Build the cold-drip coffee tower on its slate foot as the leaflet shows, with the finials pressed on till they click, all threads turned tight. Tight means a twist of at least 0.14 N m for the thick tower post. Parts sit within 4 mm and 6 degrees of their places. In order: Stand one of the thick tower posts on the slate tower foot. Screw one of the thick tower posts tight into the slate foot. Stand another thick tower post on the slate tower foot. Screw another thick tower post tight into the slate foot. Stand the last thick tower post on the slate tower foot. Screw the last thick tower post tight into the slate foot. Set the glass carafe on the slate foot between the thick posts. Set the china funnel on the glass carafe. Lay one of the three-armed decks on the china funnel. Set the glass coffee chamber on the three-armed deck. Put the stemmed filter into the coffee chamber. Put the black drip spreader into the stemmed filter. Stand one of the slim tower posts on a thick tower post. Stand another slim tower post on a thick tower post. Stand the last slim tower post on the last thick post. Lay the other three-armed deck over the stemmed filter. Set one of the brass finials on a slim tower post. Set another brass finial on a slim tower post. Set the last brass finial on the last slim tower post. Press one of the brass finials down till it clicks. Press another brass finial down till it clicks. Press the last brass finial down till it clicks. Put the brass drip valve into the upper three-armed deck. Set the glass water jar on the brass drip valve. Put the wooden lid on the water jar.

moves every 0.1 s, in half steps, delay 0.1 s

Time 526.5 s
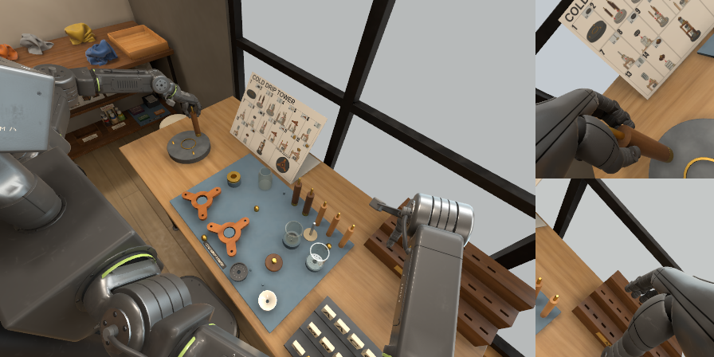C551 R578620315500600500566500575081t513490603i518589604m503590605r489590602l476588586e528590232 L427666470497600500406497467018t513475604i521444605m505444605r492466548l482467544e358602411

L500498500498610494500
L500498498498588496500
L500498496498552496500
L500498496
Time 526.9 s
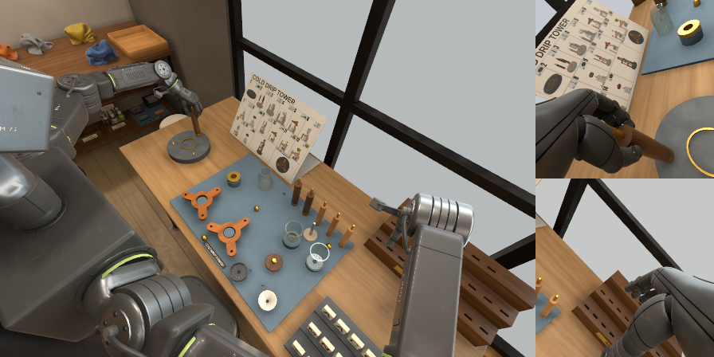C551 R578620315500600500566500575081t513490603i518589604m503590605r489590602l476588586e528590232 L427666470499600501402499519018t514475604i521444605m505444605r492466548l482467544e371608414

hold
Lt498488497i498506499m501506498r499499499l500499499
Lt498489497
hold
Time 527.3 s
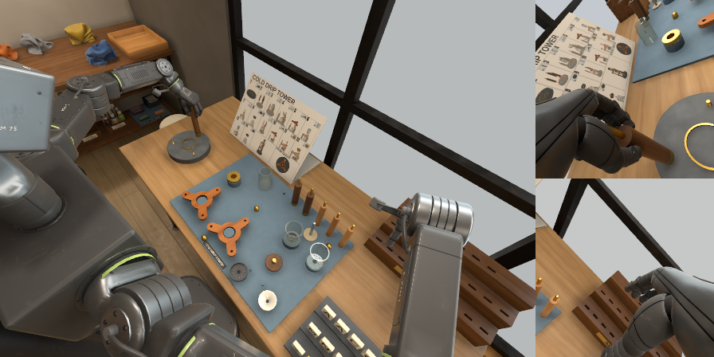C551 R578619315500600500566500575081t513490603i518589604m503590605r489590602l476588586e528590232 L427666470500600500403500524019t512476604i520444605m505444605r491465547l482466543e372608414

Lt499490497i499504498m500505498r500499500
L498498498500498500500t500496499i500501499m500502499
L498498498500492500500t501500500i500499500m500499500r500501500
L498498498500478500500t500501500i500499500m500499500r500501500
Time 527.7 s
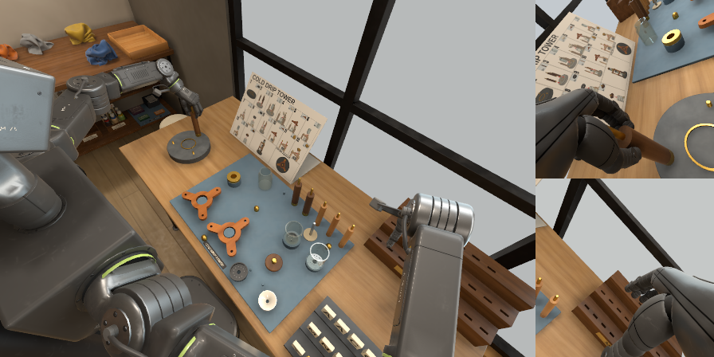C551 R578620315500600500566500575081t513490603i518589604m503590605r489590602l476588586e528590232 L427666470500600500403500523020t512477604i520444605m505444605r491465547l482466543e372608414

L498498498500462500500t500501500i500498500m500498500
L498498496500432500500t500502500i500497500m500498500e432476489
L498500498502402502500t500503500i500497500m500497500
L498498496502388500500m500498500
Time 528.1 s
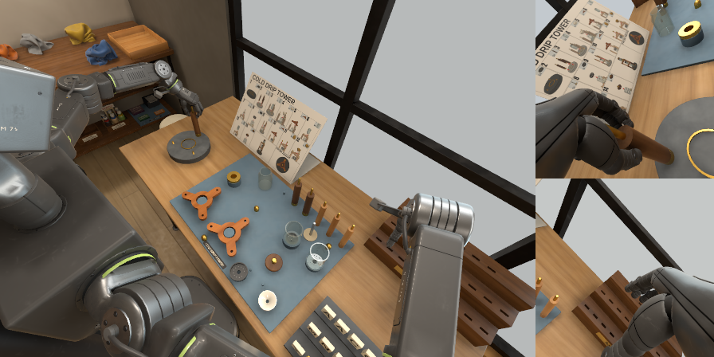C551 R578620315500600500566500575081t513490603i518589604m503590605r489590602l476588586e528590232 L427666470498600500400498495025t512479604i520441605m506441605r492466547l482466543e361604412

L500498494502388498500r500500502l500500502
L502496492502394496500r500500503l500501503
L504498494502394496500l500501502e490490498
L502496498502392496500r500501505l501501504
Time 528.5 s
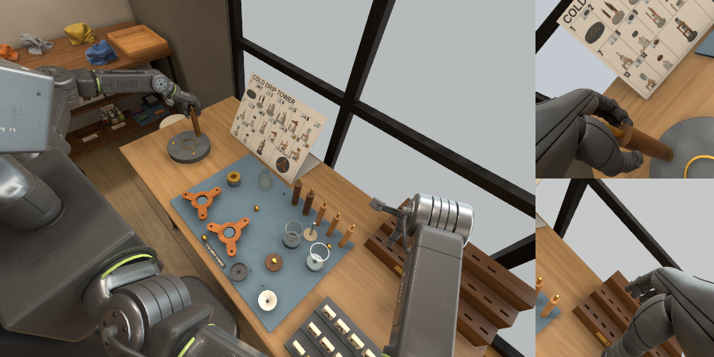C551 R578620315500600500566500575081t513490603i518589604m503590605r489590602l476588586e528590232 L427666470498600499425498434028t512481604i520440605m506440605r492466549l482466545e355599410

L502496500504384498500
L500496502504378500500r500500504
L502496502504372500500l500500501e580492521
L500498500502372500500l500500501
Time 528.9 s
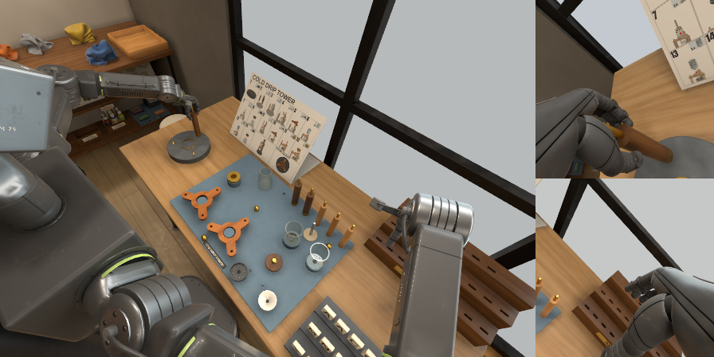C551 R578620315500600500566500575081t513490603i518589604m503590605r489590602l476588586e528590232 L427666470500600499484499401029t512481604i520439605m506440605r492466554l482467548e362599412

L500500498502370502500r500500501l500500501e618480518
L500500498500374502500l500500501e634468512
L500498498500384504500l500500501e642458502
L498494498500402504500e632460492
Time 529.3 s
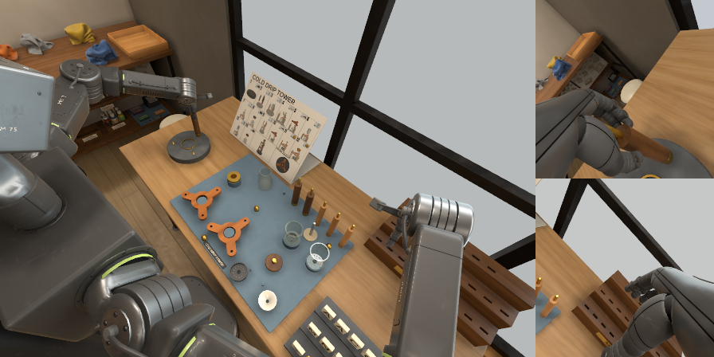C551 R578620315500600500566500575081t513490603i518589604m503590605r489590602l476588586e528590232 L428667470501600499563499423029t512481604i520439605m506440605r492466555l482467549e382594414

L498492498502436504500
L498492498502468502500
Le522494496
hold
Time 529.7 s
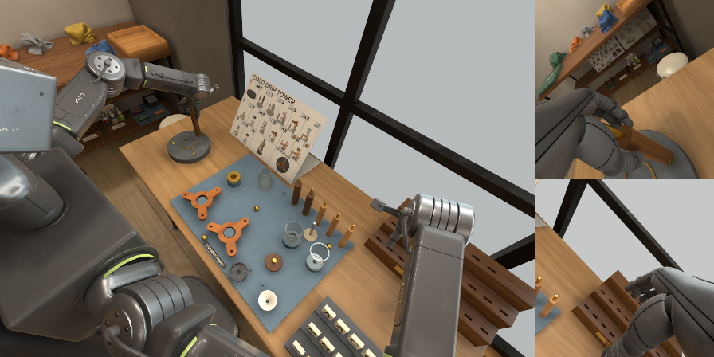C551 R578620315500600500566500575081t513490603i518589604m503590605r489590602l476588586e528590232 L428666470500600501582501443029t512481604i520439605m506440605r492466555l482467550e392591413

hold
hold
Lt501497500i500502500m500503500
L498500498500502500500t501495500i500504500m500505500
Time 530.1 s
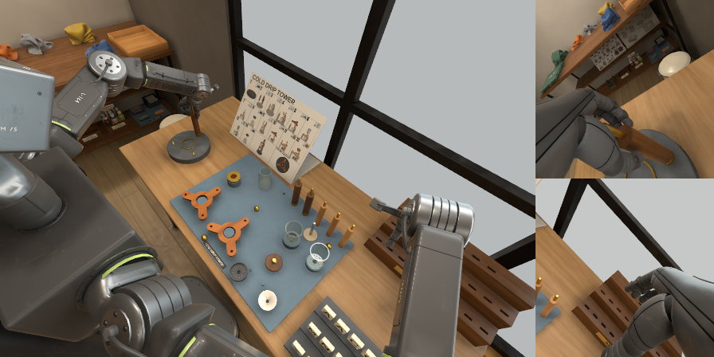C551 R578620315500600500566500575081t513490603i518589604m503590605r489590602l476588586e528590232 L428666470500600500582501443029t512481604i520440605m506440605r492466555l482467550e393590413

L498498498500506500500m500505500
L498498500500514500500t500496500i500504500m500502500
L498498498500528500500i500501500m500502499
L498500498498548500500t501490497i499504499m500506498r500500498l500500499
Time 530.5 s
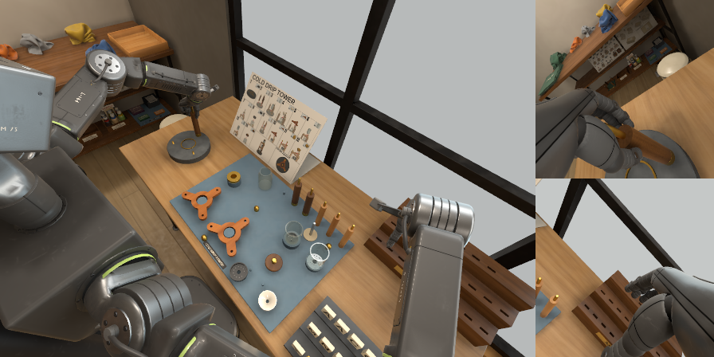C551 R578620315500600500566500575081t513490603i518589604m503590605r489590602l476588586e528590232 L428666470499600501579501439022t513477605i520443605m506443606r492466555l482467550e391589413

L496500498498576500500t501482494i499508498m499509496l501500498e426498505
L498500498498602498500t501481493i499509497m499510496r500500497e390518504
L498500498500618498500t501481493i499510497m500511496l501500498e368538498
L496500498500624498500r500500498l500500498e368554490
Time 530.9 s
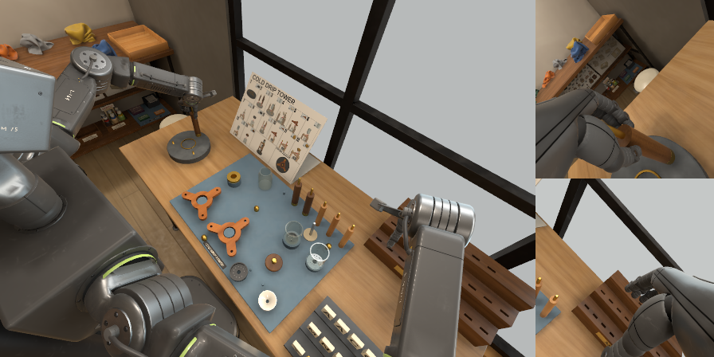C551 R578620315500600500566500575081t513490603i518589604m503590605r489590602l476588586e528590232 L428666470499600499534500406018t513474604i520443605m505444605r492466553l483467548e375591414

L496498500500626498500t501482494r500500498l500500498
L496498500500626498500r500500498l500500498
L498498498500622498500
L498500498500618498500m499511496r500500498l500499498
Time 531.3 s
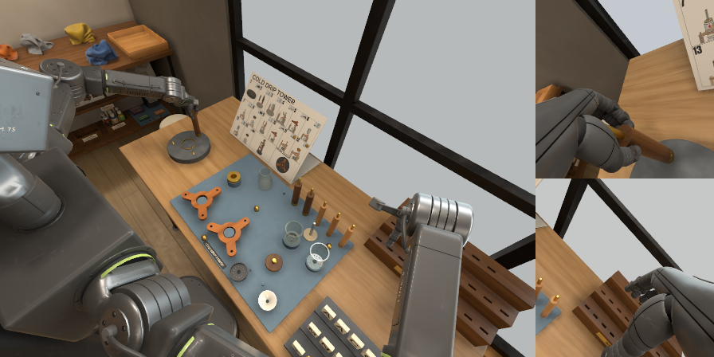C551 R578619315500600500566500575081t513490603i518589604m503590605r489590602l476588586e528590232 L427666470499600499469499405019t513475604i520444605m506444605r492466551l482467546e358597411

L498500498500612498500
L498498500500608498500
L498498502500608498500r500499498l500499499
L498498500500614496500
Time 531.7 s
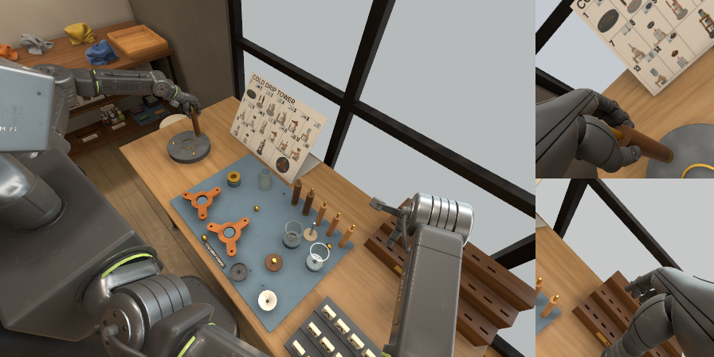C551 R578620315500600500566500575081t513490603i518589604m503590605r489590602l476588586e528590232 L427666470498600500416498445018t513475604i520444605m505444605r492466549l482466544e356601410

L500498500498616496500
L500500498498608496500
L500498498498586496500
L500498496498550498500t499482494m500509497r500499499l500500499
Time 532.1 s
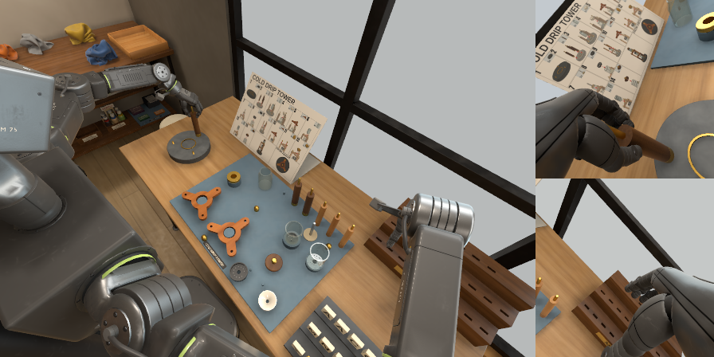C551 R578620315500600500566500575081t513490603i518589604m503590605r489590602l476588586e528590232 L427666470499600501400499509018t514475604i520444605m505445605r492465547l482465543e369608413

hold
L500498496
L500498496500502500500
hold
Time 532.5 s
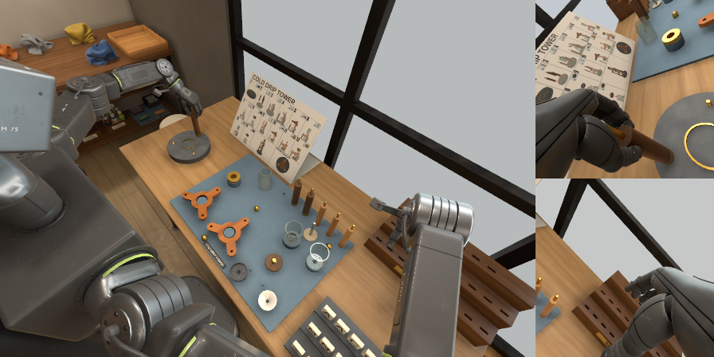C551 R578619315500600500566500575081t513490603i518589604m503590605r489590602l476588586e528590232 L427666470500600500403499524018t513475604i520444605m505445605r492465547l482465542e372608414

hold
Lt500483494i499508498r499499500
hold
Lt500486496i499506499m500507498
L498498498500496500500t500494498i500502499m500502499r501500500
L498498498500492500500t500501500i500499500m500499500r501501500
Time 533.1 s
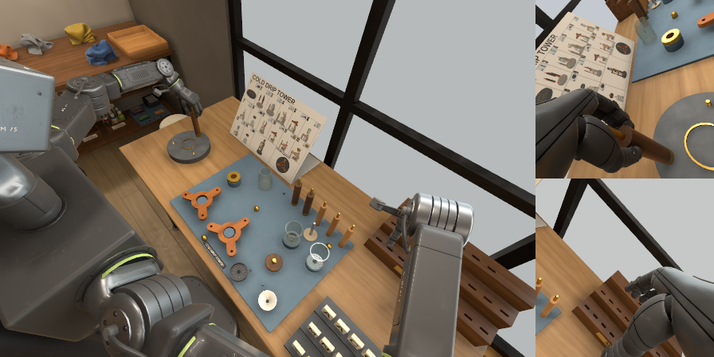C551 R578620315500600500566500575081t513490603i518589604m503590605r489590602l476588586e528590232 L427666470500600500403499524019t513476604i520444605m505445605r491464547l482465542e372608414

L498498498500478500500i500499500m500499500
L498498496500462500500t500501500i500498500m500498500
L498500498500430500500t500502500i500497500m500498500
L498500498500402500500t500502500i500497500m500497500e422468483
